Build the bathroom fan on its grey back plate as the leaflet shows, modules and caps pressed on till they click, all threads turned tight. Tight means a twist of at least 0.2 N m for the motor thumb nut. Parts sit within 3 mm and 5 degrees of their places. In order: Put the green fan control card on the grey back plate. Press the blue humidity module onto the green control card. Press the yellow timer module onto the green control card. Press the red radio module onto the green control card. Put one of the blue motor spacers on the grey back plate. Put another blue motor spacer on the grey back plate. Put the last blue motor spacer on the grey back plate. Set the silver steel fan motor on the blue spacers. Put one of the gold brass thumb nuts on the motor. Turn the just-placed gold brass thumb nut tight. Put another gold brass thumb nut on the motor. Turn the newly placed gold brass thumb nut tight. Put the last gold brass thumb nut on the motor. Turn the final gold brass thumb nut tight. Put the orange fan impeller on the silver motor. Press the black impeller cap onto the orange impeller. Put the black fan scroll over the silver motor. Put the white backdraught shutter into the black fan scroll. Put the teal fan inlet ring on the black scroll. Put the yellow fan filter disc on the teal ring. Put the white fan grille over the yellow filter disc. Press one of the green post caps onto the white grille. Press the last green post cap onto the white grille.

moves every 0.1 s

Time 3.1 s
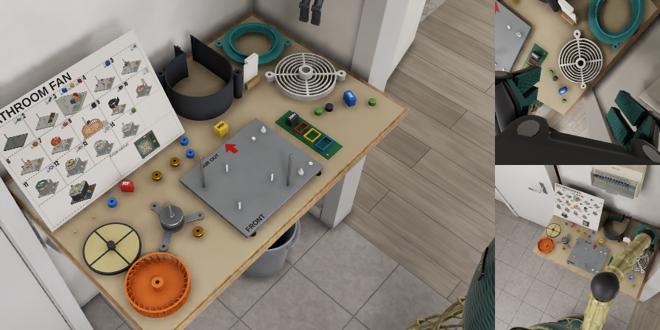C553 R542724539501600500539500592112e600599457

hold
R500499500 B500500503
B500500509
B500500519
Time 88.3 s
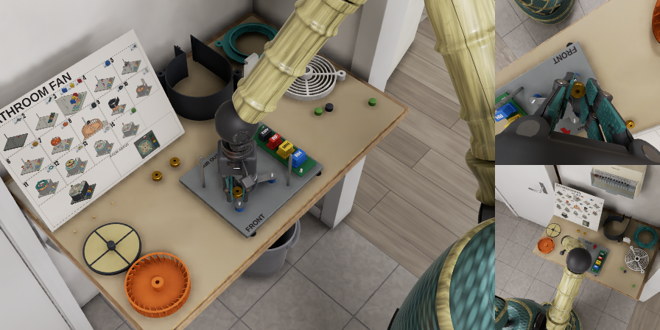C553 R494764429499600500400499495021e562607440

R503514501500490500500
R502516501
R501510501
R500502500501500500500
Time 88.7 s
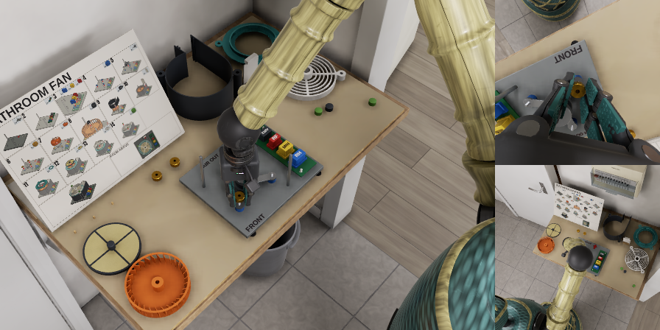C553 R495769430499600500401499489021e560610442

hold
hold
R500501499
R500503499
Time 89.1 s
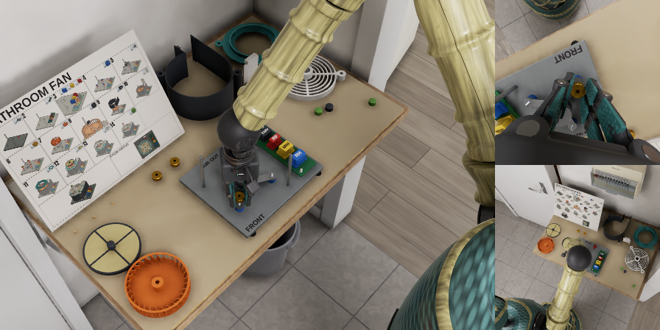C553 R495770429500600501401500489021e559610441

R499504499499500500500
R499505499
R500505500
R500505500
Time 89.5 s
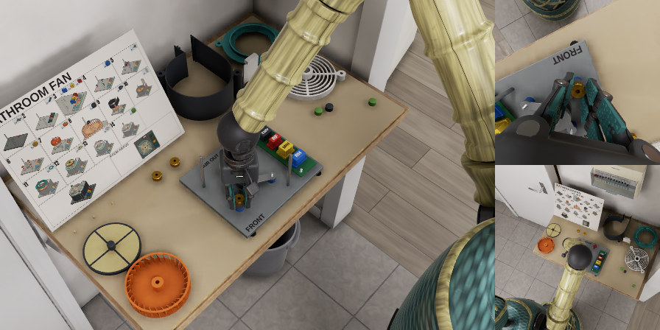C553 R494772429500600500401500489021e558612442

R500505499
R500505499
R500505499
R500505499
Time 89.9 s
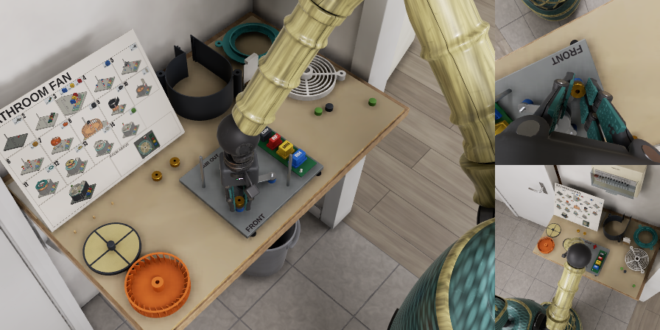C553 R494774429500600500401500489021e556613441

hold
hold
R500502499500508500500
R500501499500518500500
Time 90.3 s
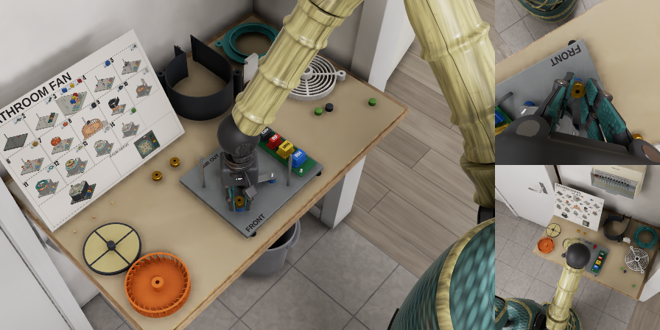C553 R494774429500600500400500498021e555612440

R500501499500532500500
R499500499500544500500
R499500499500550500500
R499500499500551500500
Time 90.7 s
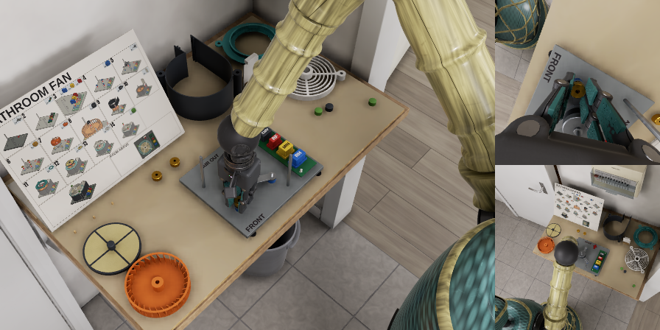C553 R495774429500600500419500559021e549609429

R499500499500551500500
R499500499500551500500
R499500499499551500500
R499500499499551500500
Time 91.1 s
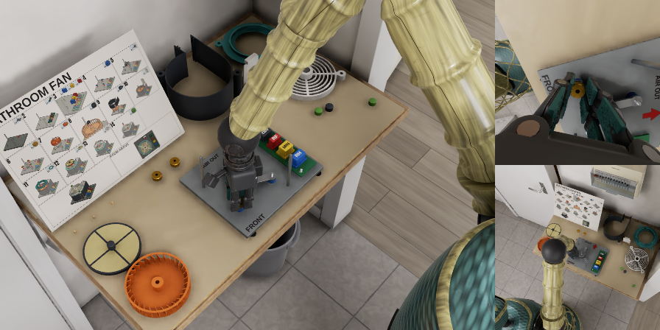C553 R495774429500600500484500599021e543606416

R499500499500551500500
R499500499500551500500
R499500499499551500500
R499500499499550500500
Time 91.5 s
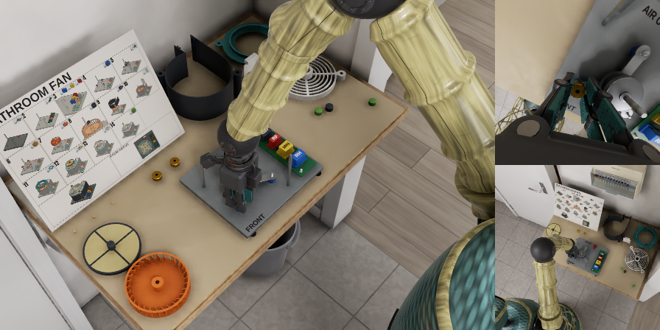C553 R495774429500600500557500582021e537606405

R499500500499550500500
R499500499500550500500
R499500499500550500500e484505467
R499500499500550500500
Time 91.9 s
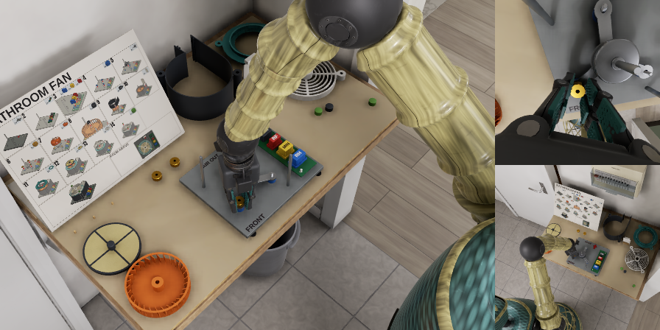C553 R495774429500600500598500519021e531607392

R499500500500548500500
R499500500500546500500e493505484
R499500500500546500500e498502495
R499500500500545500500e501500502
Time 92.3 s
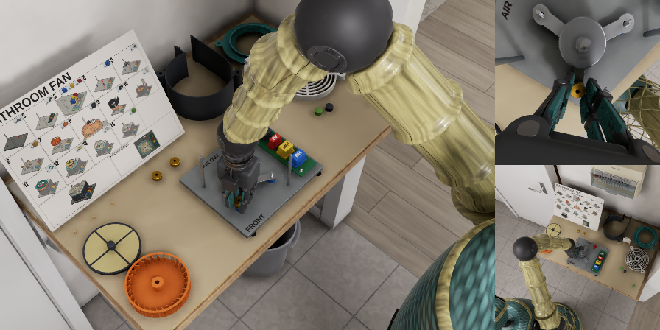C553 R495774429500600500586500450021e527609384

R499500499500545500500e501500502
R499500499499546500500e501499503
R499500499499536500510e500500501
R499500499500517500505
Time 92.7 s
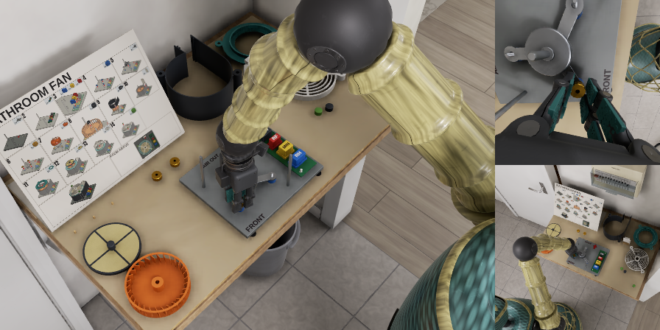C553 R494774429500600500544500410026e527610384

R500500499500493500500
R501500500500467500500
R501500501499451500500
R501500501499446500500
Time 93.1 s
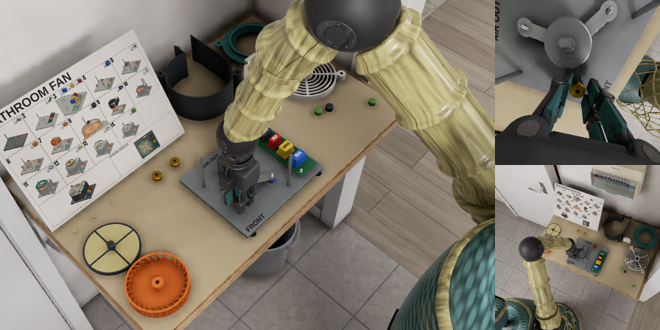C553 R495774429500600500583499445027e531608391

R500500500500446500500
R500500499501446500500
R500500499500446500500
R500500500500446500500
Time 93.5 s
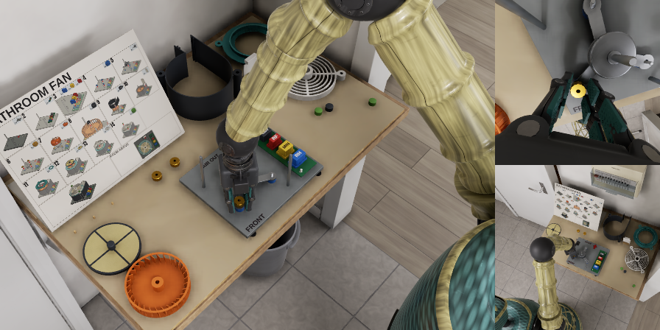C553 R494774429500600500597500525027e537606404

R500500501500446500500
R500499500500446500500e516501533
R500499499500446500500
R500500499500446500500
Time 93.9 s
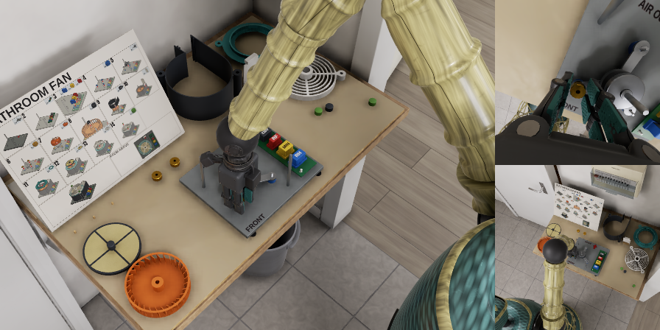C553 R494774429500600500547500589027e543607418

R500501500500446500500
R500500500500447500500
R500500500500447500500
R501500500500446500500
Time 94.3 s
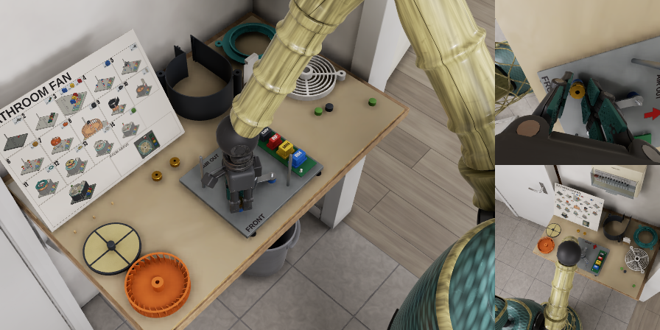C553 R494774429500600500466500594027e550610432

R500500500500446500500
R500500499500446500500e521516540
R500500499500446500500
R500500500500446500500
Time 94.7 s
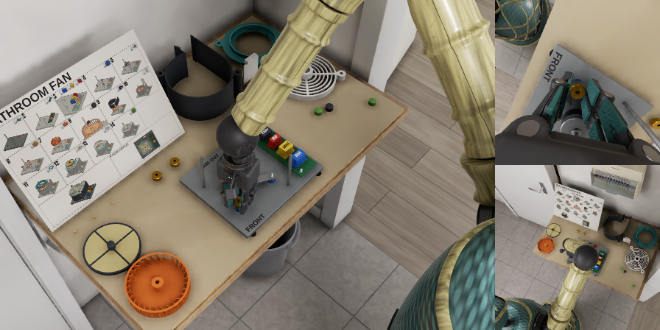C553 R494774429500600500408500538027e559617448

R500500500500446500500
R500500499500446500500
R500500499500457500473e515519527
R501500500500479500500
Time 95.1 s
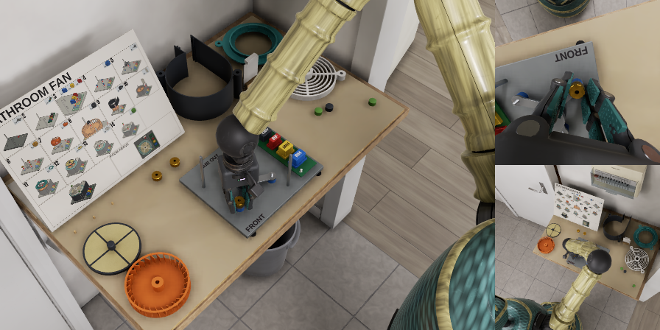C553 R494774429500600500405500470027e566625462

R501500500499506500500
R499499499499533500500
R499499499500549500500
R500500499501554500500
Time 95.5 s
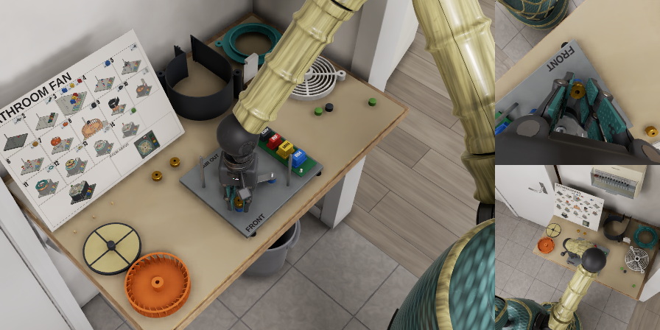C553 R494774429500600499402500522022e563621456

R500500499501554500500e480479464
R500500499500554500500
R500500499500554500500
R500500499500554499500
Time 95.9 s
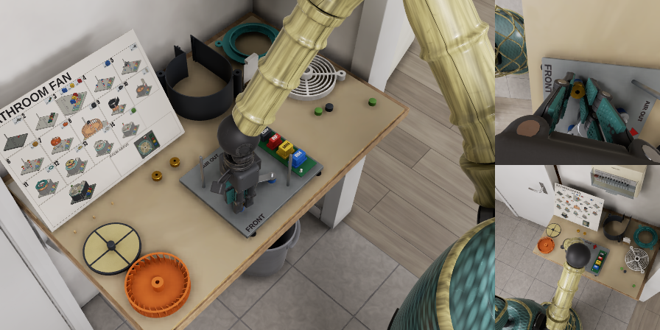C553 R494774429500600500451500587021e555613440

R500500499500554499500
R500500499500554500500
R500500499500554500500
R500500499500554499500
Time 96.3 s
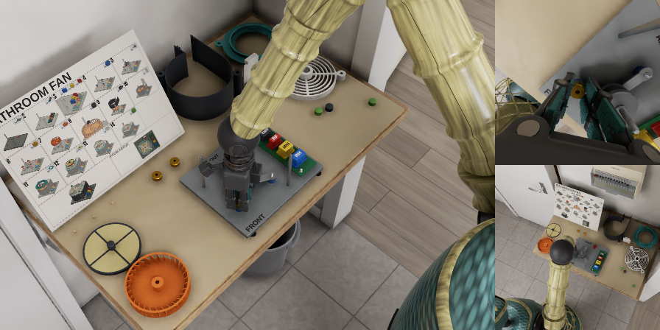C553 R495774429500600500531500595021e546608424

R500499499500554499500
R500499499500554500500
R499499499500554500500
R499499499500554500500
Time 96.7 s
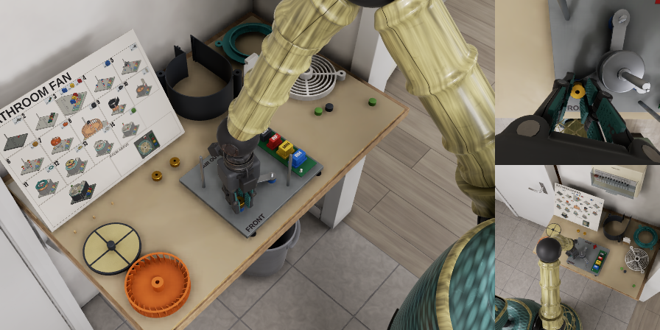C553 R495774429500600500591500541021e540606411

R499499499500554500500e488500475
R499499499500554500500
R499499499500554500500
R499499499500554500500
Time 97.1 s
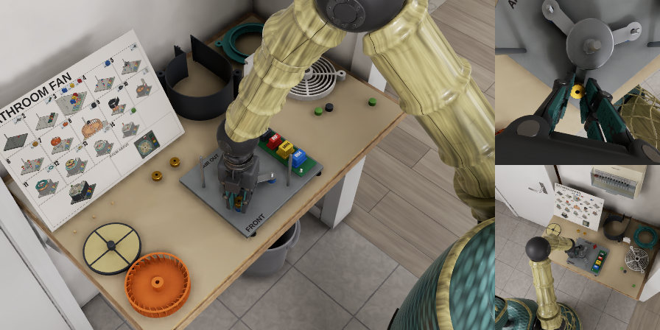C553 R495774429500600500592500460021e534607399

R499499499500554500500
R499499499500554500500
R499499499500543500500
R499499499500521500500
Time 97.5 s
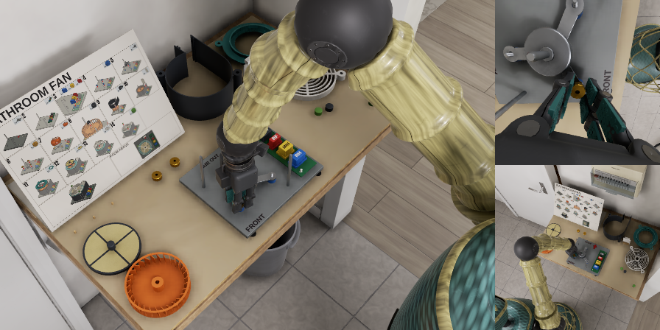C553 R495774429500600500544500410021e528609385

hold
R499499499500500500500
hold
hold
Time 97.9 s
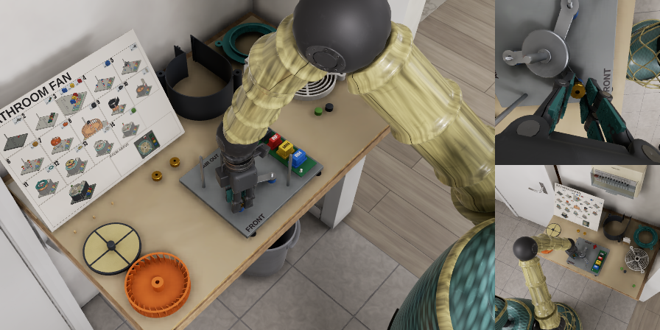C553 R495774429500600500542500409021e527610384

R500500499500500500500
hold
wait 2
R500500500500500500500
hold
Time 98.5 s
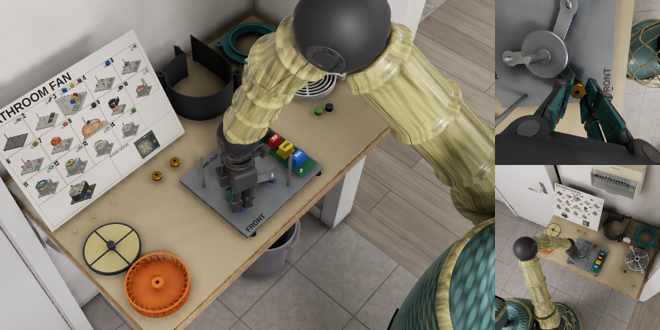C553 R495774429500600500541500409021e527610384

hold
hold
R500499500500498500510
R500499499500493500505
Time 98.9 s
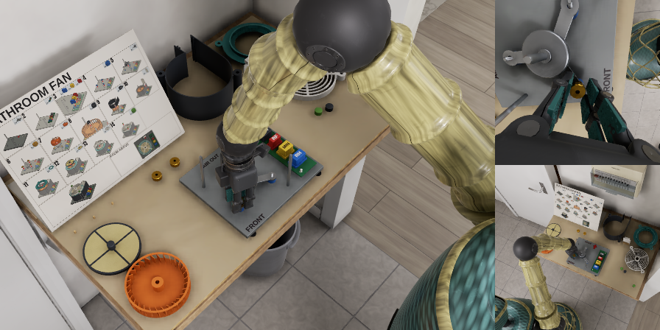C553 R495774429500600500543500410031e527610384

R500500499500475500500
R500500500500456500500
R500500501500447500500
R500500500500445500500
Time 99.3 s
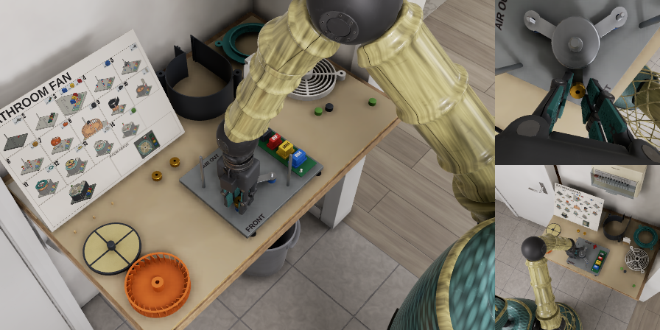C553 R495775429500600500590500456026e532607394

R500499499500446500500
R500499499500447500500
R500500500500446500500
R500500500500446500500
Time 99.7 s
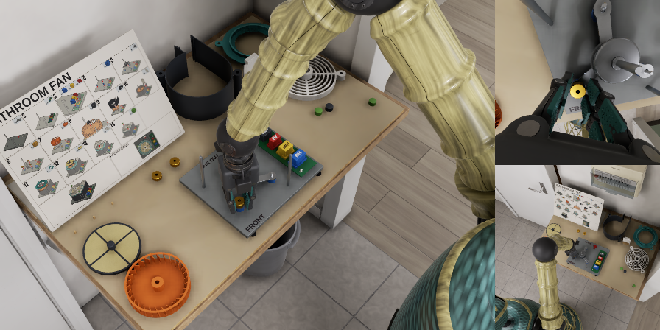C553 R494774429500600500593500537026e538606407

R500500500500446500500
R501500500500446500500e516502533
R501500500500446500500
R500500500500447500500
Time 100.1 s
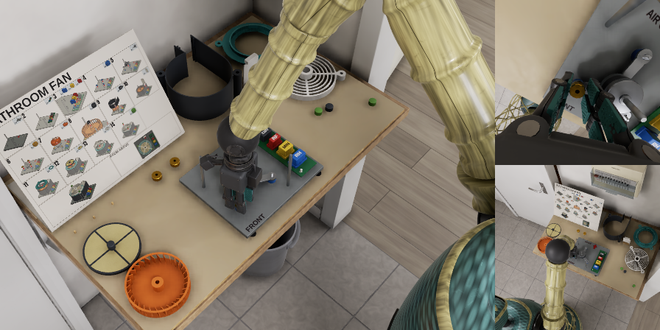C553 R495774429500600500535500594026e544607420

R500500500500447500500
R500500500500446500500
R500500500500446500500
R500500500500446500500
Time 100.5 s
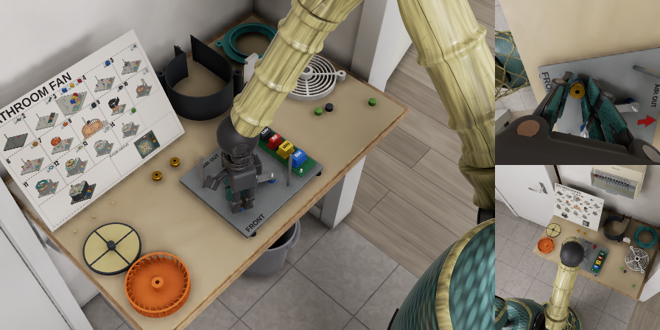C553 R494774429500600500455500589026e551611435

R500500499500446500500e520515539
R500500499500446500500
R501500500500446500500
R501500500500446501500
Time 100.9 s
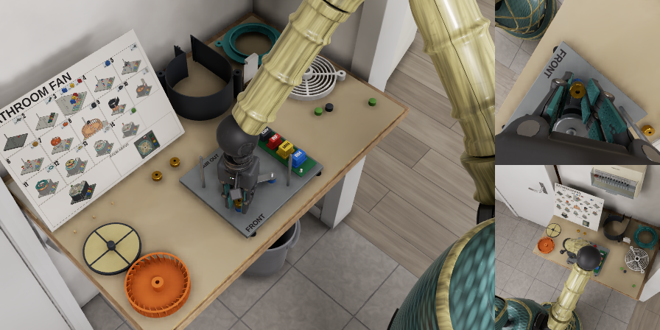C553 R495774429500600500404500526026e560618451

R500500499500447501500e519523535
R500500500500451500474
R500500500500470500500
R500500499500494500500
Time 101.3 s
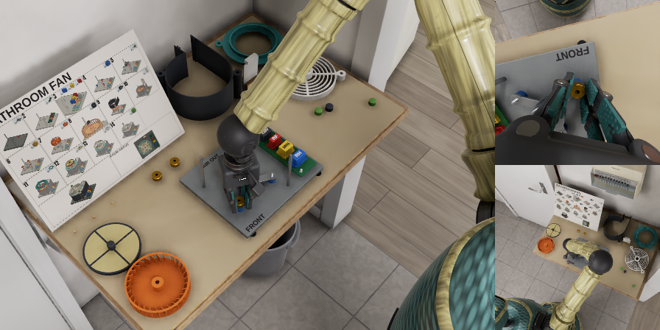C553 R494774429500600500405500470021e567626463

R500500499500522500500
R500500499500544500500
R500500500500554499500e484479470
R500500500500555499500
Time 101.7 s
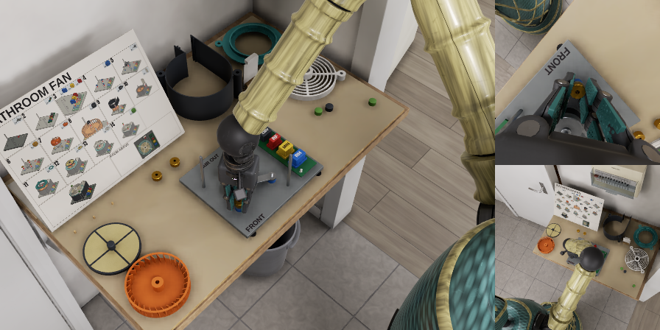C553 R494774429500600499406500534021e562620454

R500500500500554500500
R500500500500554499500
R500499500500555499500
R500499500500555499500e481486463
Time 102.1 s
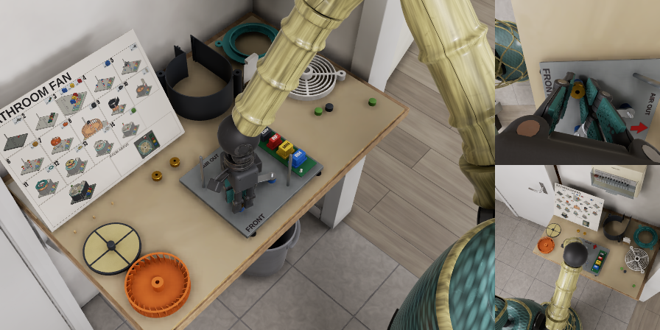C553 R494775429499600499462500593021e553612438

R500499500500554499500
R500499500500554499500
R500499500500554499500
R500499500500554499500
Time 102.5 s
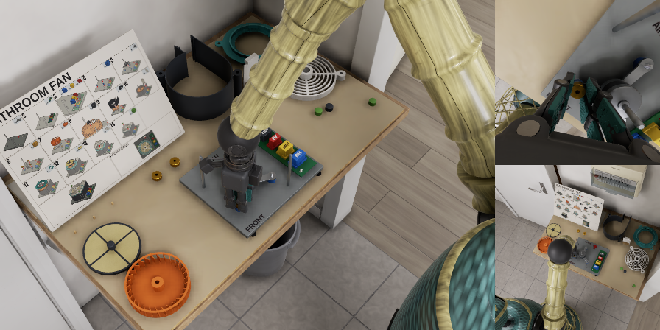C553 R495775429500600500543501590021e545608423

R500499500500554499500e486496472
R500499500500554499500
R500499500500554500500
R500499499500554500500
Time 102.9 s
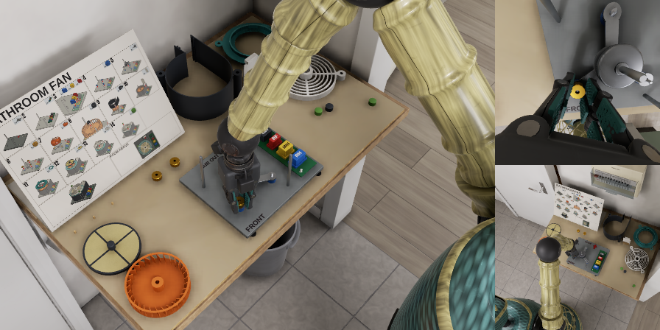C553 R495775429500600499596500529021e539606411

R500499500500554500500
R500499500500554499500
R500499500500553499500
R500499499500553499500
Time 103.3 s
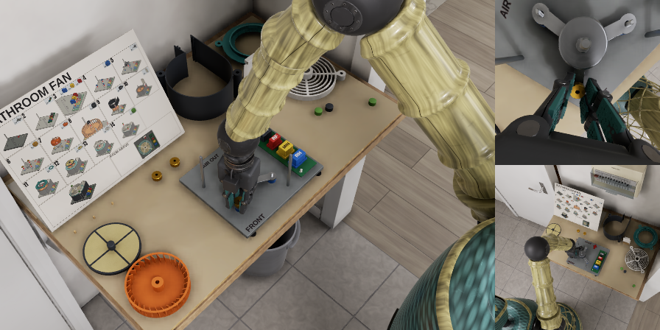C553 R495775429500600499586500449021e533607398

R500499499500554499500e486505467
R500499499500551499510
R500499500500531500506
R500499500500505500500
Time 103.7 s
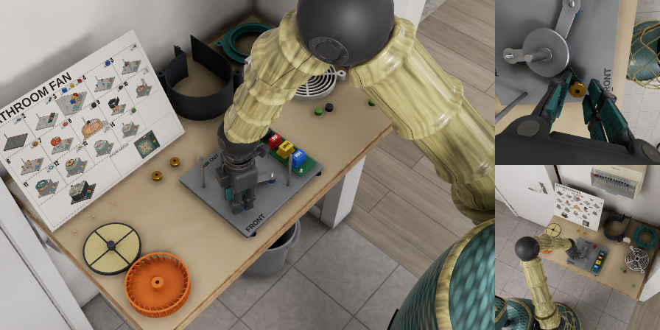C553 R494774429499600500544500410027e528609387

R500500500500477499500
R500501500500456499500
R500500500500447500500
R500500500500445500500
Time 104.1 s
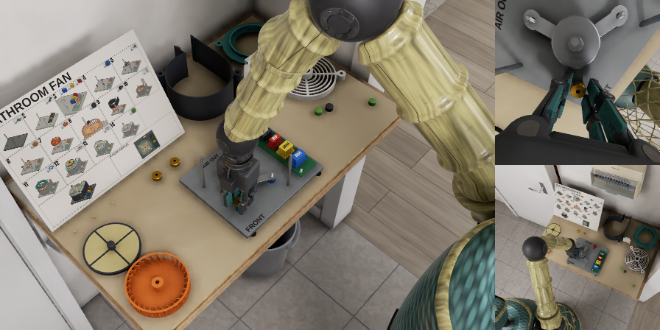C553 R494774429500600500590500456027e532607395

R501500500500445500500
R500500500500446500500
R500499500500447500500
R500500500500447500500
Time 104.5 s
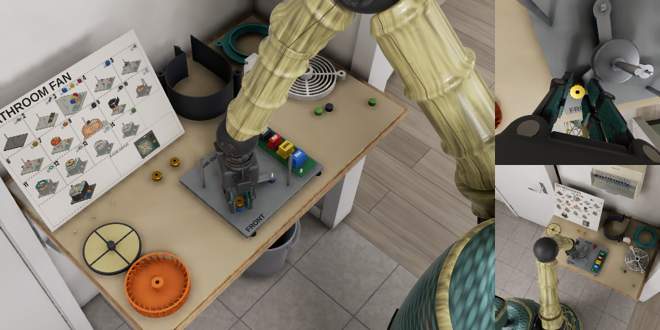C553 R494774429500600500593500536027e538606408

R500500499500446501500
R500500499500446501500e515502531
R501500499500446500500
R501500500501446500500
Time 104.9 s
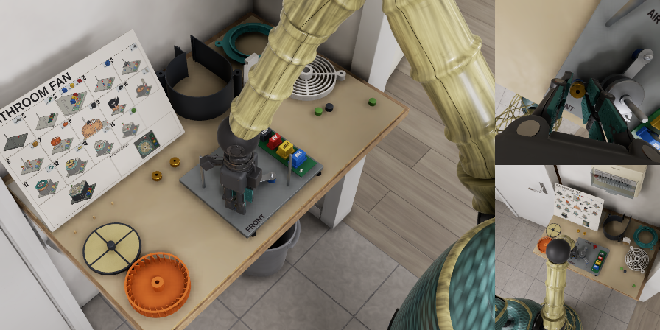C553 R495775429500600500535500594027e544607421

R500500500501446500500e516507533
R500500500500446500500
R500500501500447500500
R500500500500447500500
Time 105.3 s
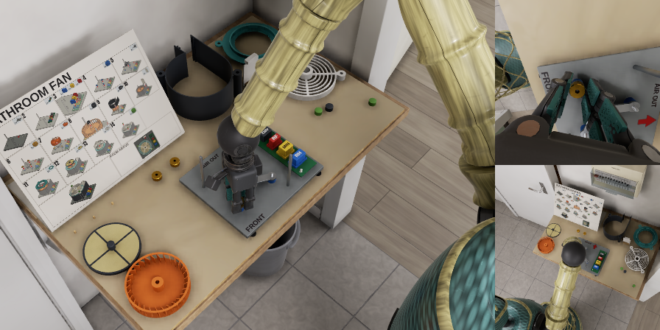C553 R495775429500600500455500589027e552611436

R500499499500446500500
R500500499500446500500
R500500500500446500500
R500500500500446500500
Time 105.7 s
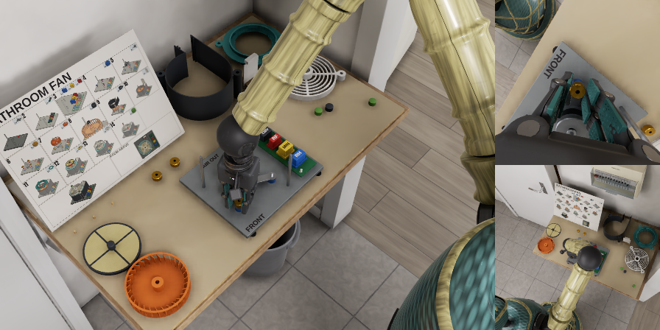C553 R494774429500600500404500527027e560618452

R500500500500446500500
R500500500500450500500e517522530
R500500500500469500500
R500500500500489500500
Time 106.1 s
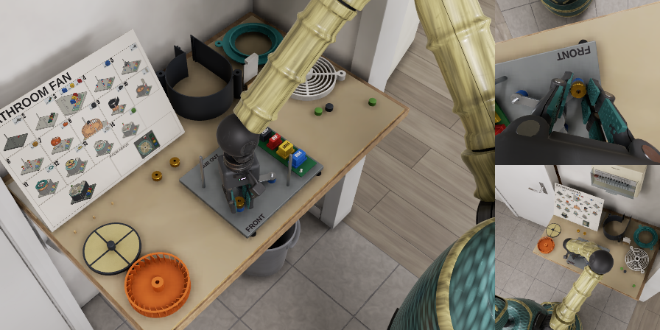C553 R494775430500600500405500469027e567627464

hold
R500500498
hold
hold
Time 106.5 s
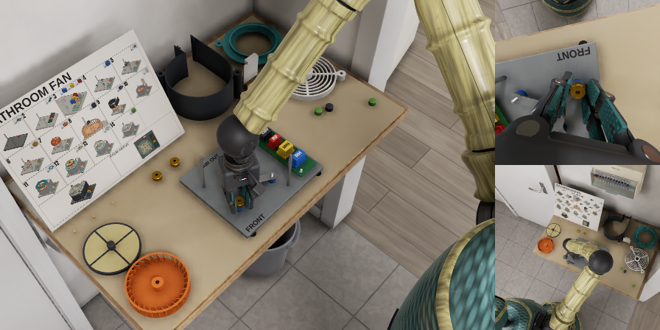C553 R495775429500600500405500468027e567627464

R500499499500501500473
R500499499500505500500
R500500499500524500500
R500500500500544500500e488483478
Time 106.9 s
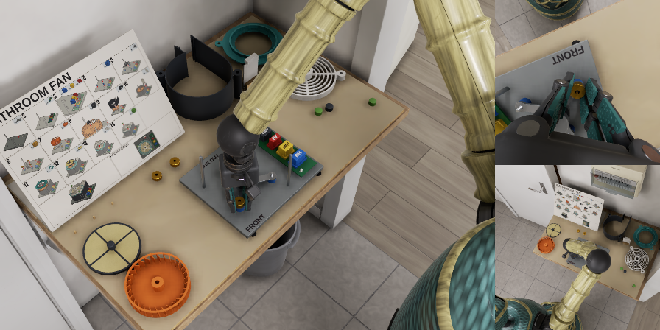C553 R494774429500600500400500494021e565625461

R500500500500553500500
R500500500500554500500
R500500500500554500500
R500500500500555499500
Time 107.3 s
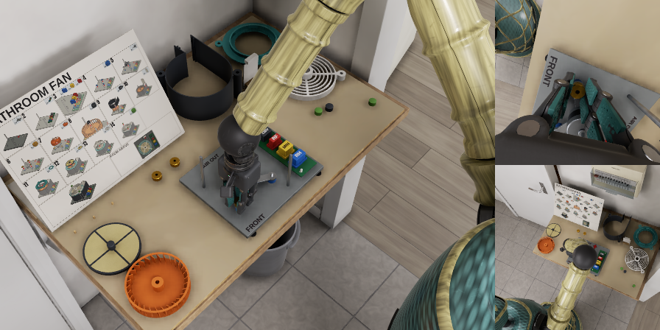C553 R494775429499600499428500569021e558616447

R500500500500554499500e480484463
R500500500500554499500
R500500500500554499500
R500500500500554499500
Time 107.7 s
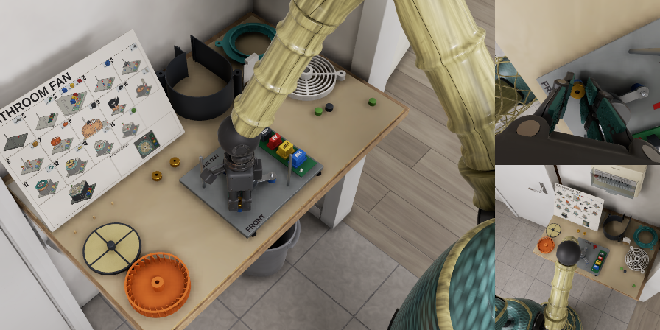C553 R495775429499600499503501600021e550609431

R500500500500554499500e483493467
R500500500500554499500
R500500500500554499500
R500500499500554499500
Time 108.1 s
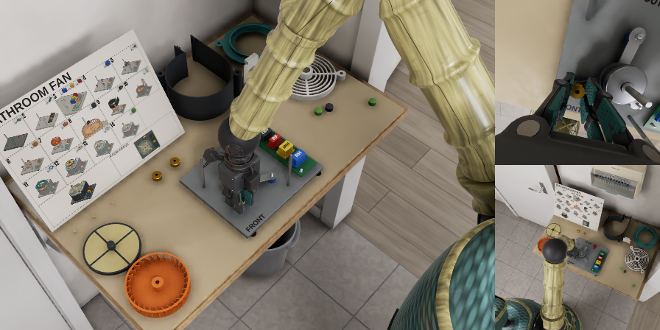C553 R495775429499600499576501565021e543607417

R500500499500554499500
R500499499500554499500e486499472
R500499499500554499500
R500499499500553499500
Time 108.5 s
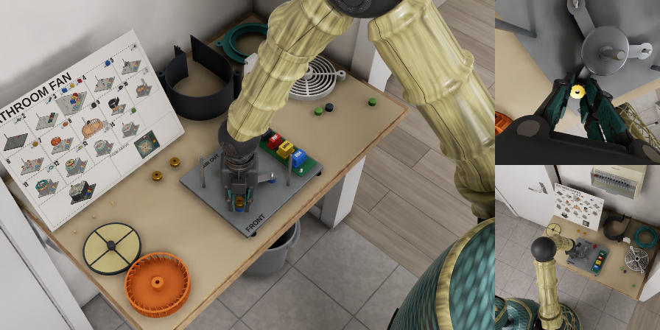C553 R495775429499600500599501488021e537606405

R499499499500554499500
R499499499500554499500
R499499499500554499500
R499499500500550500510
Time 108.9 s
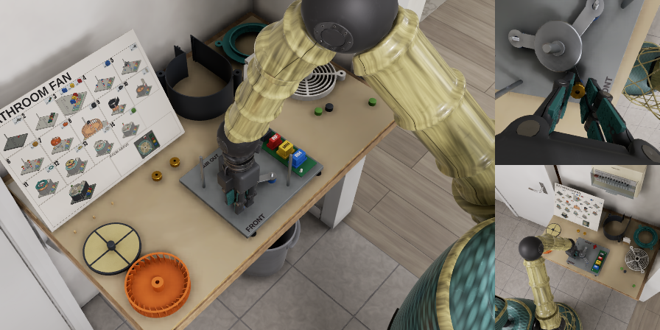C553 R495775429500600500558500419021e530608391

R499499500500530500505
R499499500500505500500
R501501500500477500500
R501501500500456500500e514494530
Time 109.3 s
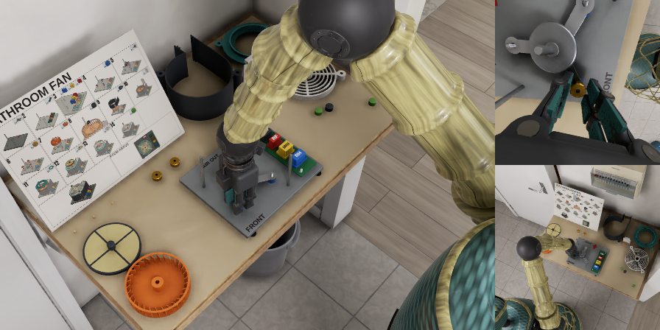C553 R494775429500600500564500423026e529609389

R501500500500447500500
R500499500500445500500
R500499499500446500500
R500500500501446500500
